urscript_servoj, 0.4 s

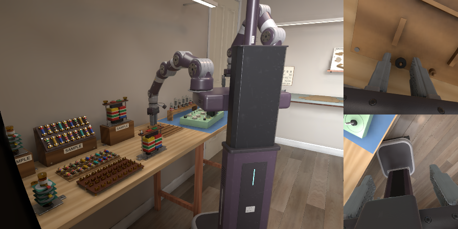R joints -18 0 26 118 0 35 18, 335 -102 303, 0 0 -100, 0 -100 0, 94. L joints 25 74 24 41 0 41 30, 522 405 23, 0 0 -100, -82 57 0, 34. Torso joints 818. Base. Camera -1015 508 498, 95 -15 -26, -15 -99 0
servoj([-0.3058, 0.0035, 0.4527, 2.0665, -0.0006, 0.6192, 0.3062]) # right
rq_move(0) # right
servoj([0.4371, 1.2850, 0.4244, 0.7172, -0.0013, 0.7137, 0.5250]) # left
rq_move(164) # left
set_torso([0.818])
set_base([0.000, 0.000, 0.0000])

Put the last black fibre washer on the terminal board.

servoj([0.4373, 1.2837, 0.4270, 0.7188, 0.0017, 0.7085, 0.5224]) # left
rq_move(232) # left
